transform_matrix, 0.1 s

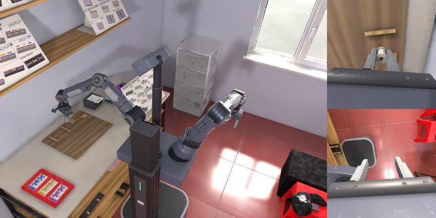R 296 -365 306, 0 0 -100, -1 -100 0, 62. L -15 756 91, 0 1 -100, 22 98 1, 23. Base. Camera -1018 -497 1441, 70 32 -64, 45 -89 4
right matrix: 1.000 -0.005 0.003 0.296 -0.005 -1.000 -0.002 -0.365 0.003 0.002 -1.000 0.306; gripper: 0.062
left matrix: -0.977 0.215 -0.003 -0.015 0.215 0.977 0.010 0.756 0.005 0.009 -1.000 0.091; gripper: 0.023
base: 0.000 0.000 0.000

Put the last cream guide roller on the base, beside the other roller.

right matrix: 1.000 -0.005 0.003 0.296 -0.005 -1.000 0.000 -0.364 0.003 0.000 -1.000 0.306
left matrix: -0.962 0.274 0.003 0.039 0.274 0.962 0.001 0.749 -0.002 0.002 -1.000 0.102; gripper: 0.013
